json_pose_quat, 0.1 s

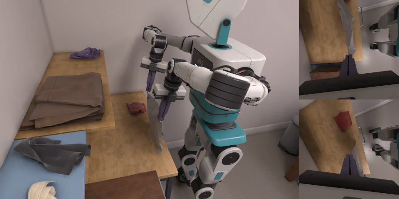R 357 -130 1045, 17 1 -98, -90 41 -16, 2. L 345 96 1024, 18 -8 -98, -98 -5 -17, 2. Base. Camera 546 756 1575, -18 -81 -55, -98 20 3
{"right": {"position": [0.357, -0.130, 1.045], "rotation": [0.076, -0.541, 0.837, -0.044], "gripper": 0.002}, "left": {"position": [0.345, 0.096, 1.024], "rotation": [0.034, -0.718, 0.689, -0.090], "gripper": 0.002}, "base": [0.000, 0.000, 0.000]}

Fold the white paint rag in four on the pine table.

{"right": {"gripper": 0.000}, "left": {"gripper": 0.004}}
